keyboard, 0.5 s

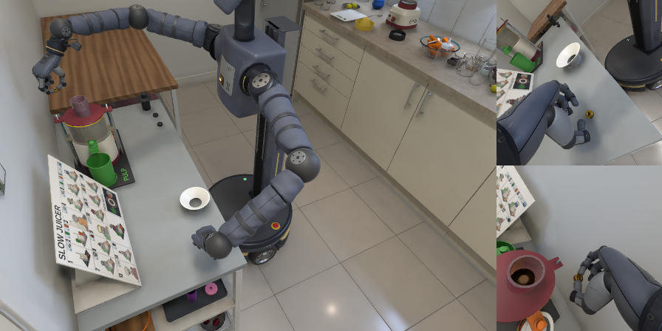R -689 655 1041, -1 100 -3, -55 -3 -83, 5, tips 19 33 106, 19 59 109, 7 45 63, -10 43 56, -22 42 51. L -87 942 573, -2 100 3, 45 3 -89, 16, tips 17 -25 106, 17 -69 108, 6 -43 74, -10 -40 66, -22 -39 60. Base. Camera 1718, 3 69 72, 100 -4 0

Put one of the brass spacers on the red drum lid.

R> d5 f27 s58 x5 L> x1
